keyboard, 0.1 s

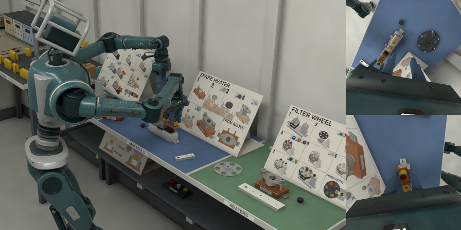R 24 1086 2295, 1 100 -1, -75 0 -66, 31. L -45 958 2442, 1 100 -1, 42 0 91, 38. Base. Camera 1193, 0 42 91, 100 -1 0

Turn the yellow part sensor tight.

R> s1 q12
